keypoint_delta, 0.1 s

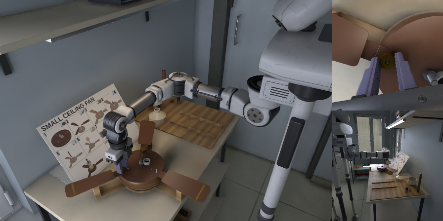R -189 732 705, 0 100 1, 44 0 90, 24. Base. Camera 1624, -1 55 84, 100 2 0

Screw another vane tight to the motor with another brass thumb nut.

R499500501505500526499500470 B500500500
